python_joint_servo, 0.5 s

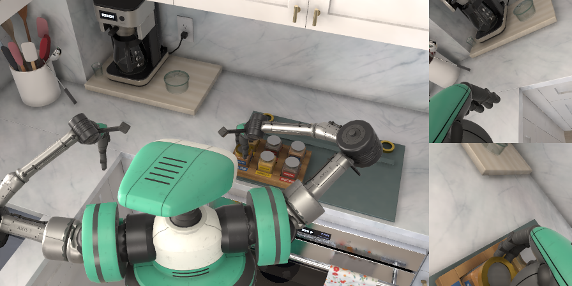R joints -22 126 27 126 77 -45 67, 478 -209 91, -1 2 -100, 100 5 -1, 48, tips 14 16 124, 24 78 126, 6 79 125, -10 42 59, -22 41 54. L joints 111 78 -71 135 85 -92 57, 392 228 221, 0 0 -100, -100 0 0, 96, tips 15 12 123, 21 -106 124, 4 -106 125, -13 -107 122, -28 -104 102. Torso joints 252. Base. Camera -659 -8 1258, 71 -7 -70, -11 -99 -2
right.servo_j([-0.387, 2.204, 0.480, 2.202, 1.346, -0.788, 1.177])
right.gripper.move(0.048)
right.move_thumb(0.014, 0.016, 0.124)
right.move_index(0.024, 0.078, 0.126)
right.move_middle(0.006, 0.079, 0.125)
right.move_ring(-0.010, 0.042, 0.059)
right.move_little(-0.022, 0.041, 0.054)
left.servo_j([1.944, 1.355, -1.231, 2.359, 1.485, -1.600, 0.989])
left.gripper.move(0.096)
left.move_thumb(0.015, 0.012, 0.123)
left.move_index(0.021, -0.106, 0.124)
left.move_middle(0.004, -0.106, 0.125)
left.move_ring(-0.013, -0.107, 0.122)
left.move_little(-0.028, -0.104, 0.102)
torso.move(0.252)
base.move(0.000, 0.000, 0.000)

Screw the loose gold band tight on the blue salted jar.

right.servo_j([-0.753, 2.438, 0.877, 2.028, 1.437, -1.537, 2.190])
right.gripper.move(0.033)
right.move_thumb(0.017, 0.024, 0.123)
right.move_index(0.023, 0.072, 0.125)
right.move_middle(0.006, 0.072, 0.124)
right.move_ring(-0.010, 0.043, 0.057)
right.move_little(-0.022, 0.042, 0.052)
left.servo_j([1.942, 1.356, -1.232, 2.361, 1.484, -1.599, 0.991])
torso.move(0.253)
